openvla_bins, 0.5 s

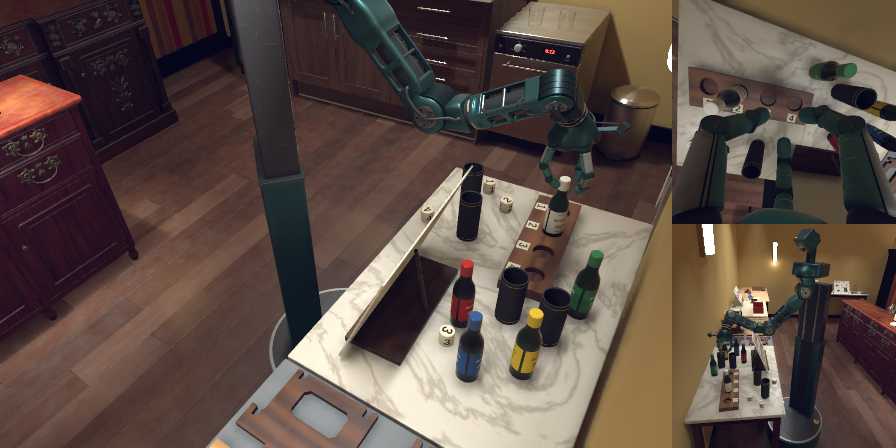R 513 -92 1117, 20 83 53, -74 48 -47, 40, tips 0 -29 153, 25 14 152, -25 14 152. Base. Camera 946, -7 -77 -64

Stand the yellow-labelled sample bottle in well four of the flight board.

92 185 71 125 172 152 85 128 125 129 130 129 128 125 130 128 128 128 128
